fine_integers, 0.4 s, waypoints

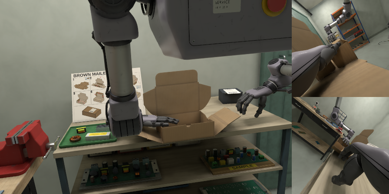R 404 -359 912, 0 36 -93, -1 93 36, 59, tips 15 10 125, 24 84 125, 5 85 125, -14 86 122, -36 86 109. L 415 69 850, -14 -44 -89, 2 90 -44, 29, tips 55 -104 74, 30 -143 97, 5 -153 102, -20 -144 97, -44 -121 85. Base. Camera -448 237 1268, 96 -13 -25, -16 -98 -8
40356,-35874,91233,171,-30875,-5704,5915,1523,1049,12454,2385,8389,12539,500,8538,12521,-1430,8621,12155,-3617,8564,10906,41541,6866,85050,-715,-29249,6844,2893,5550,-10398,7445,3024,-14267,9724,500,-15314,10176,-2008,-14446,9739,-4412,-12134,8546,0,0,0

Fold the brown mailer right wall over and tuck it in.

40487,-33142,88985,192,-30588,-7118,6217,1534,825,12455,2384,8578,12538,500,8543,12517,-1474,8614,12155,-3658,8561,10904,40986,6966,84193,-660,-29111,6717,3136,6022,-10207,7454,3059,-14267,9721,500,-15294,10152,-1984,-14449,9735,-4331,-12020,8707,7,-2,0
